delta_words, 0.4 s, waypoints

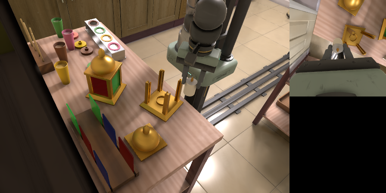R 162 458 497, 0 100 0, -92 0 40, 36. Camera 632, 2 73 68, 100 -3 0

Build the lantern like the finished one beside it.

R left 67 down 5 away 51 tipaway 0 close 6
